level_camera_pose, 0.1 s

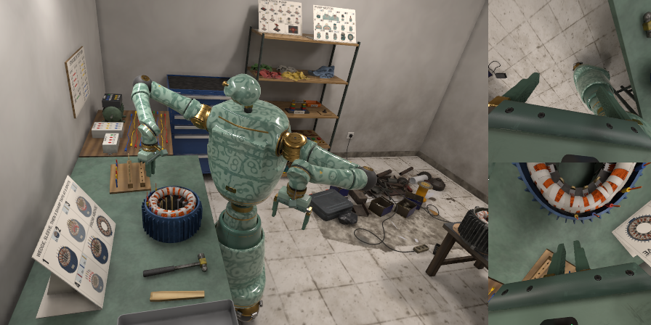R -336 768 1185, -1 100 -1, -33 -1 -94, 17. L 250 732 900, 0 100 1, -87 -1 49, 110. Base. Camera 1772, 6 49 87, 99 -11 0
R416692546499600499467499406017 L563683475500600501413499549110 B500500500

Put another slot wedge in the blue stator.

R406694558499600500440499420017
